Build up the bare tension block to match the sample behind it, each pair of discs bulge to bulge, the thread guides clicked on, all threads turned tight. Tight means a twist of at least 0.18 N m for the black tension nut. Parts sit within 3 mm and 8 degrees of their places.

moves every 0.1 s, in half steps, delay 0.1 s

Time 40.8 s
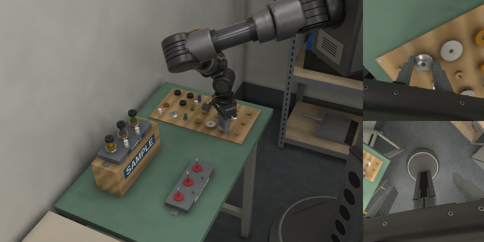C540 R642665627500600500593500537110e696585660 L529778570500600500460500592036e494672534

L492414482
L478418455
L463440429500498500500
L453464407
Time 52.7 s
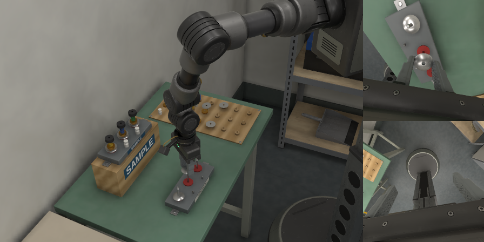C540 R642665627500600500593500537110e696585660 L494762500500600500454500589036e510633485

hold
L501504502
L503510503
L503512503
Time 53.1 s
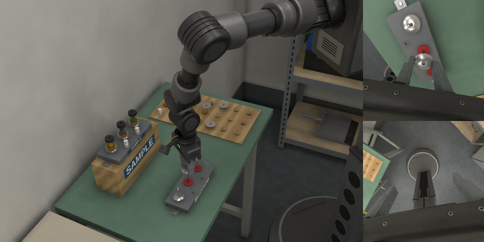C540 R643665627500600500593500537110e696585660 L494762500500600500454500589036e510633485

L503514501
L500522500
L501532502
L500544500
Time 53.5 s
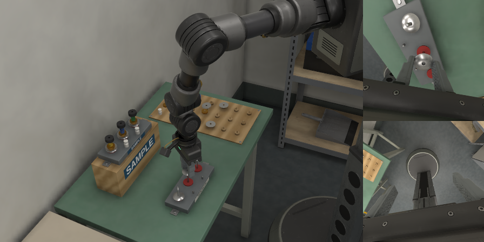C540 R643665627500600500593500537110e696585660 L495765501500600500454500589036e508636487

L501552502
L501546502e472538541
L500528500e481522531
L502514499
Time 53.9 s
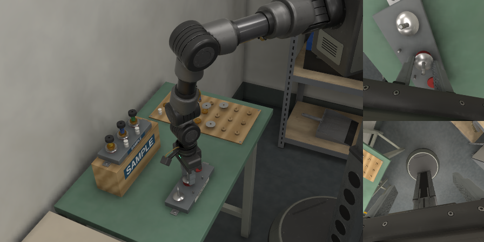C540 R642665627500600500593500537110e696585660 L495774501500600500454500589036e503643493

hold
hold
hold
hold
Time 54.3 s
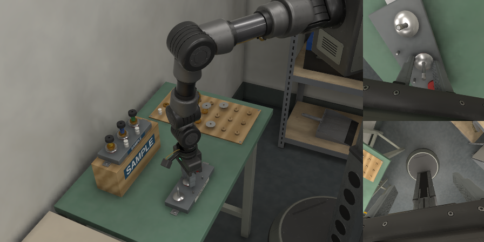C540 R642665627500600500593500537110e696585660 L495777501500600500454500589036e502644496

L501498502500500500510
hold
L502500499
L501500497
L499488498
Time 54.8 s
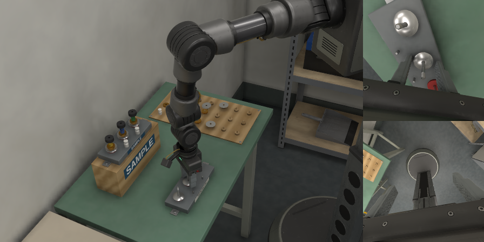C540 R642665627500600500593500537110e696585660 L495776501500600500454500589046e502644495

L500468500
L501440502
L500412511
L499414538
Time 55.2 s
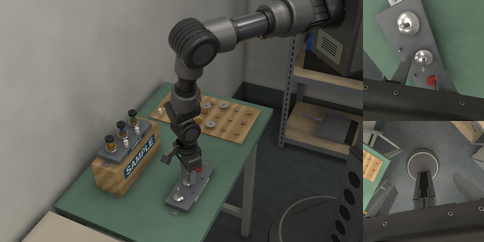C540 R642665627500600500593500537110e696585660 L495771501500600500454500589046e505639492

L498440578500498500500
L496472612499498498504
L493490624499498498500
L492498627
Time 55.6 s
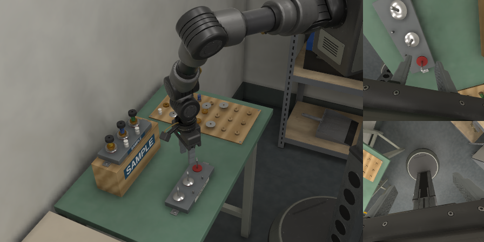C540 R643665627500600500593500537110e696585660 L494757514499600500453500588046e507632489

L494500623502498499500
L495500621
L494498623500498500500
L488500624
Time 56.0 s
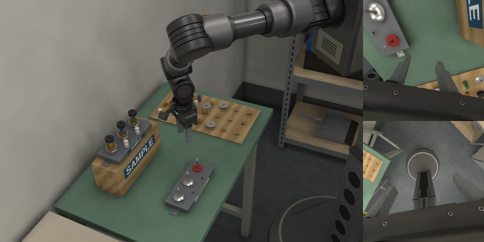C540 R642665627500600500593500537110e696585660 L493757535500600500452500588050e501641498

L484500624500498500500
L479502624500498500500
L475502619
L473506615500498500500
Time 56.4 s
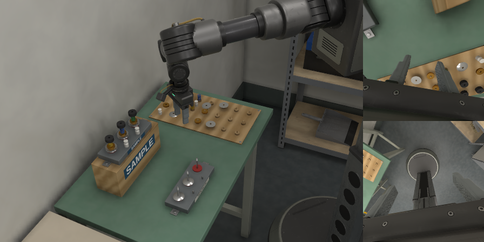C540 R643665627500600500593500537110e696585660 L490757560500600500451500587050e494653513

L473510615501496502500e487546602
L474526613
L473546605
L481560574
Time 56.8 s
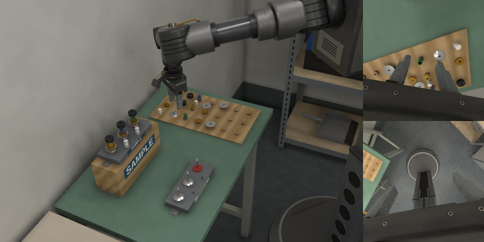C540 R643665627500600500593500537110e696585660 L484760587500600501449500586050e492663533

L489560543
L496544515
L498520501
hold
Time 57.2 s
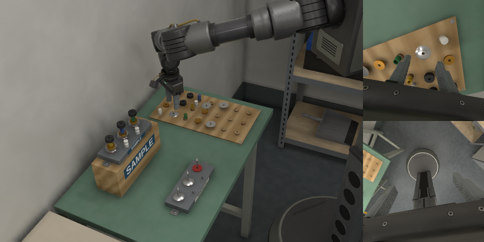C540 R642665628500600500593500537110e696585660 L481771598500600500449500586050e493671546

hold
hold
L500514500
L499530498
